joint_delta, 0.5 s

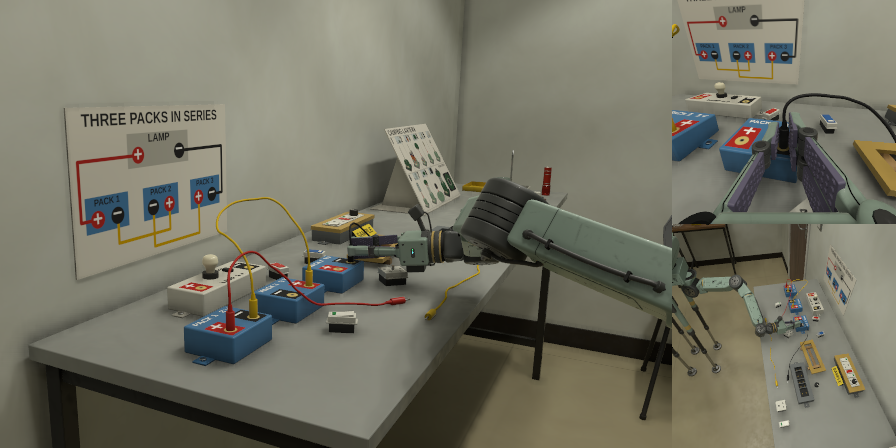R joints 15 104 119 71 151 86 -112, 900 -407 70, 98 17 -12, 17 -98 2, 12. Torso joints 531. Base. Camera 404 722 388, 43 -88 -21, -90 -44 2

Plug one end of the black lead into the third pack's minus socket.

R504483506490498491496489 T499 B500500500
